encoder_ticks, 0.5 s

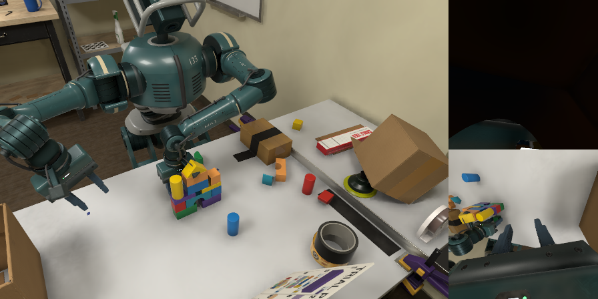R joints 99 67 -77 86 111 -106 16, 448 -363 235, -5 32 -95, 17 -93 -32, 46. L joints 96 -8 -107 90 98 -72 96, 336 -120 27, -3 1 -100, 1 -100 -1, 50. Torso joints 262. Base. Camera 999 -353 744, -67 41 -63, 52 85 0
3173,2806,1170,3025,3316,836,2233,46,3144,1955,829,3073,3166,1226,3145,50,262,0,0,2048

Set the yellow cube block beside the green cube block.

3173,2806,1169,3026,3316,837,2233,46,3277,2025,932,3136,3287,1134,3243,50,263,0,0,2048
